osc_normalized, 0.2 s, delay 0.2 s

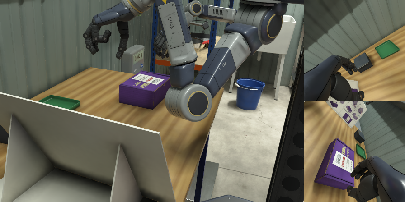R 458 -150 937, 25 9 -96, 28 95 16, 24, tips 15 29 124, 21 67 125, 4 69 125, -12 68 122, -27 70 109. L 435 411 1072, 12 -2 -99, -98 -15 -12, 52, tips 15 -14 125, 24 -81 125, 6 -80 125, -10 -40 66, -22 -39 59. Base. Camera 34 1143 1280, 32 -87 -38, -93 -36 6

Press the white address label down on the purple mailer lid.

[0.021, 0.081, -0.018, 0.020, 0.016, 0.011, 0.76, 0.006, 0.060, -0.020, 0.000, -0.030, -0.010, 0.000, -0.009, -0.003, 0.000, -0.013, 0.000, 0.000, -0.012, 0.000, -0.037, 0.193, 0.031, -0.032, 0.054, 0.218, -0.07, 0.000, 0.000, 0.000, 0.000, 0.000, 0.000, 0.000, 0.000, 0.000, 0.000, 0.000, 0.000, 0.000, 0.000, 0.000, 0.000, 0.000, 0.000]
